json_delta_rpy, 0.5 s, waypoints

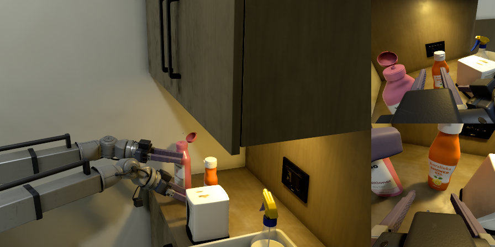R 876 133 61, 80 11 -59, 13 -99 0, 80. L 865 196 173, 90 -42 -12, -42 -91 0, 32. Camera 539 -1026 744, 26 90 -34, 96 -28 -2

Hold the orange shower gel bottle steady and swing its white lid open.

{"right": {"position": {"x": 1.0, "y": -8.4, "z": -5.0}, "rotation": {"roll": -0.4, "pitch": 1.5, "yaw": -4.4}}, "left": {"position": {"x": 13.3, "y": -11.3, "z": 15.6}, "rotation": {"roll": -1.6, "pitch": -3.5, "yaw": -5.2}}}
